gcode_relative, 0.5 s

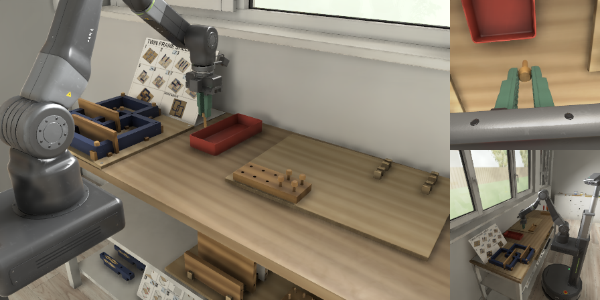R 577 -9 157, 0 0 -100, 0 -100 0, 15. Base. Camera -284 -813 609, 69 58 -44, 64 -77 0

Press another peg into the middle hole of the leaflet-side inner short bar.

G91 G1 X2.0 Y118.4 Z-7.3 A0.0 B0.0 C0.0 S0.2
